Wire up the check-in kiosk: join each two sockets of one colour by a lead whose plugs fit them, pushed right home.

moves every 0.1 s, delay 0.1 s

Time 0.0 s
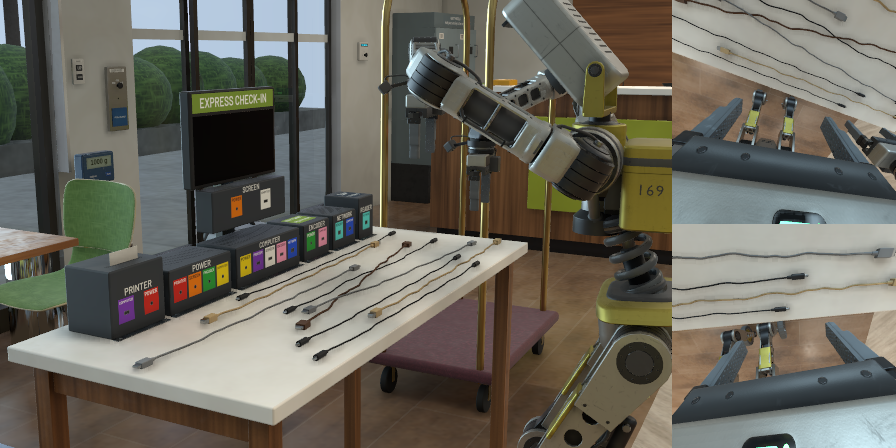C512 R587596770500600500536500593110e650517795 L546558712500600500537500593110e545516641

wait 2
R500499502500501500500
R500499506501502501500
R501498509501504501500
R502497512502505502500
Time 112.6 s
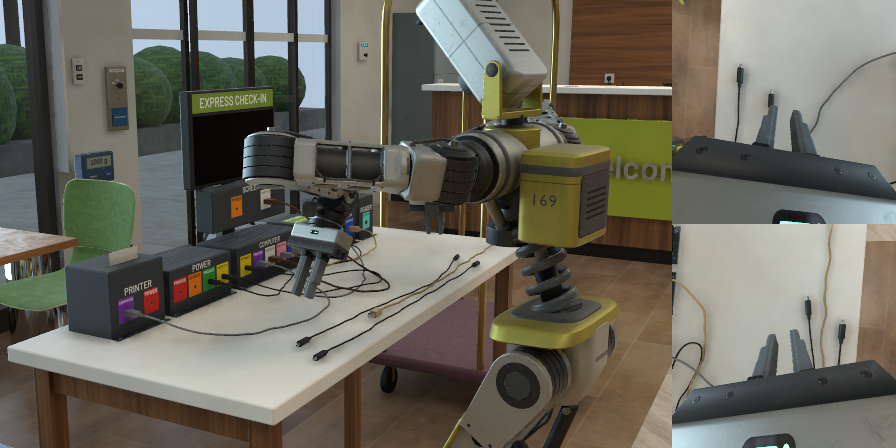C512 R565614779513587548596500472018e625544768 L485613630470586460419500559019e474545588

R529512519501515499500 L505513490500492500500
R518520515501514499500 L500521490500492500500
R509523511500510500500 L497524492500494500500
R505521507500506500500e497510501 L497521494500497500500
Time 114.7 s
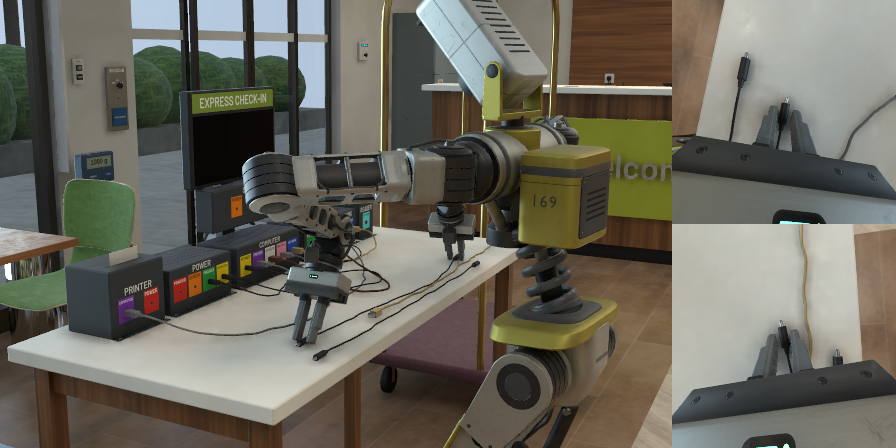C512 R576632785517586547594500466018e630553768 L484632623475587456413500550019e474554586

hold
R500501500500500500481 L500501500500500500481
hold
hold
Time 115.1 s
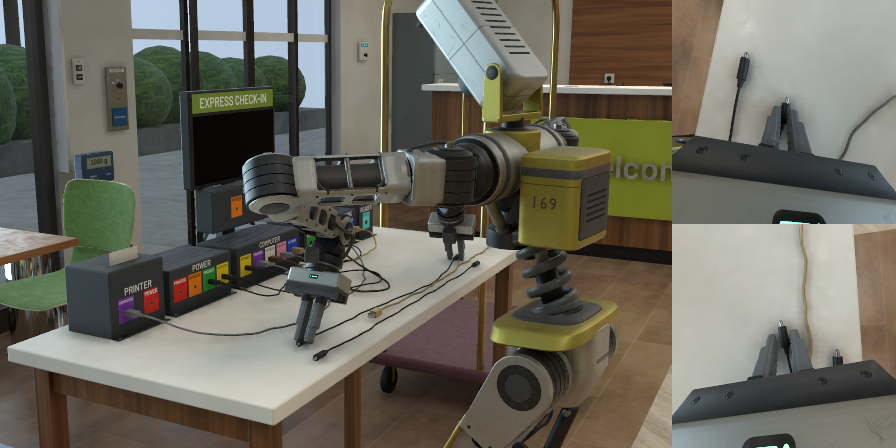C512 R576632785517586547594500466011e631554768 L484632623475586457413500550010e474554586

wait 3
R500495500 L501495500
R499488499 L501488501
R497478498500499500500 L500478503500502500500
R493471498500497500500 L498472504500506500500
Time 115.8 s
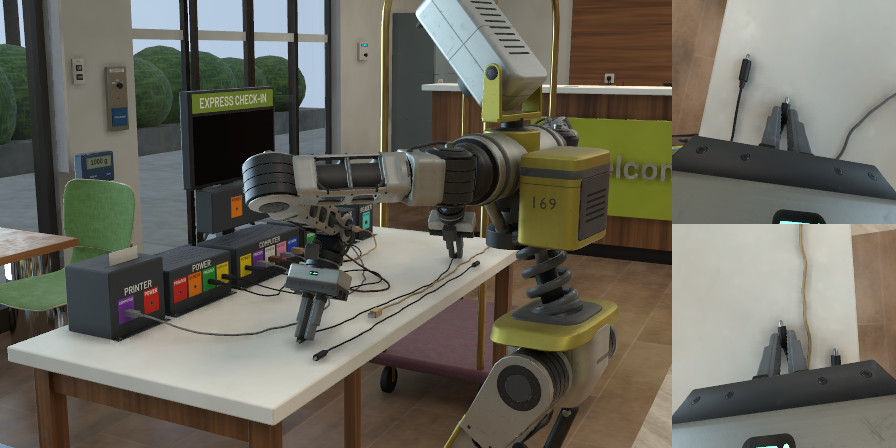C512 R575630785517586547594500466011e632553767 L484630623475587457413500550010e474553586

R481470499500494500500 L491474507500511500500
R469473501500492500500 L483478509500515500500e503485497
R459475502500491500500 L477481511500517500500
R455477501500491500500 L475483512500518500500
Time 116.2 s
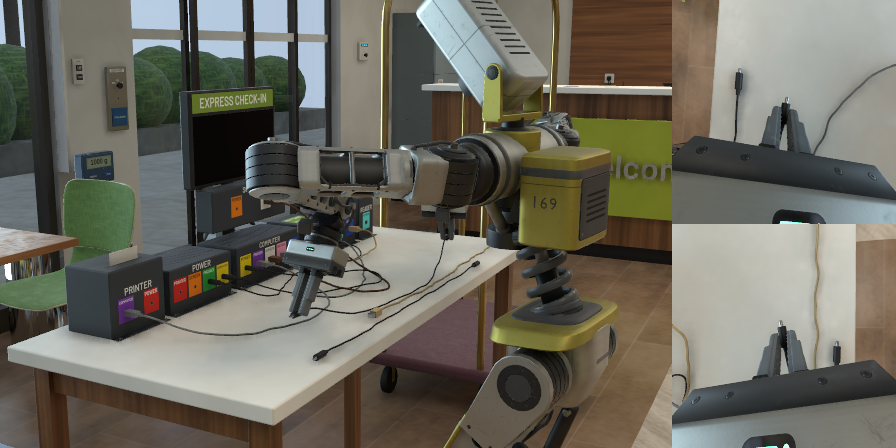C512 R567617785513586549596500474011e629550768 L481619626469587461422500563010e475547583

R454479497500491500500 L474484513500518500500
R454481493500491500500 L474485513500517500500
R454483489500491500500 L473486513500517501500
R454485484500491500500e461488497 L473486513500518501500
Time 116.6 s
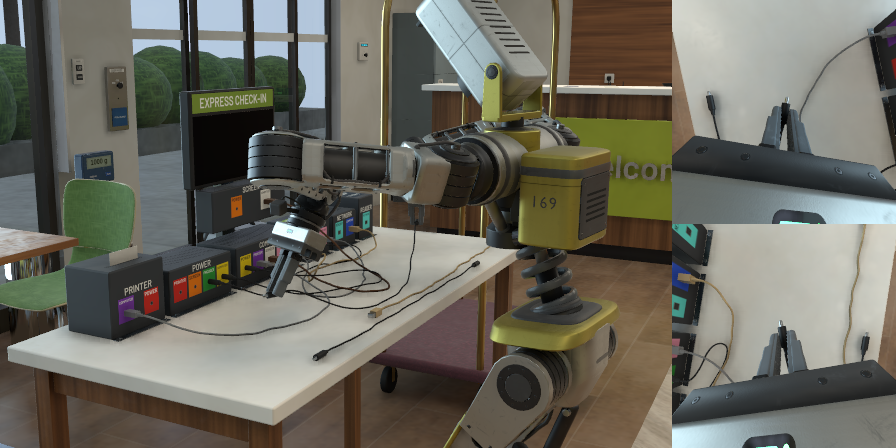C512 R547608783507587550599500487011e613545769 L469611632460587471442501581010e477544580

R457489477500491501500 L472487512500518500500
R461493471500490501500 L471488512500518500500
R465497465500490500500 L472490512500518500500
R467498461500491500500e466495490 L471492512500518500500
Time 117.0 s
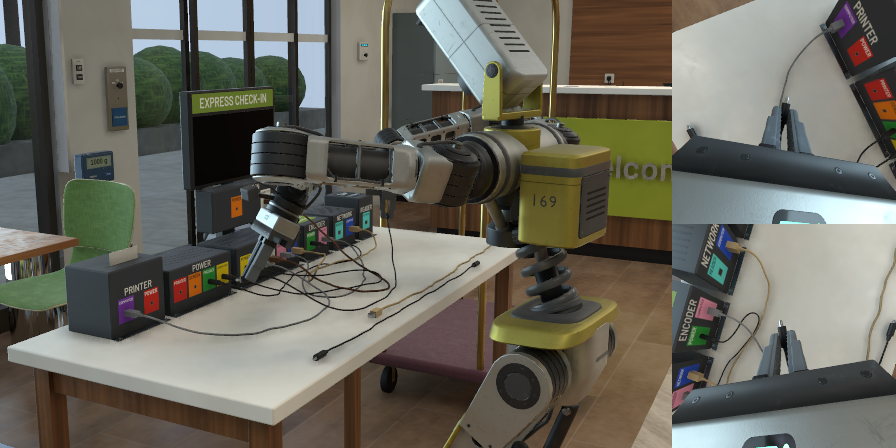C512 R528603774499587550600500501011e596542767 L457606637453587483466500594010e478542577

R468499460500491500500e464496487 L470494511500517500500
R468499460500491500500e464498485 L469497510500517500500
R468499460500491500500e465499483 L469501509500518500500
R467499461500491501500e466499481 L470505508500518500500
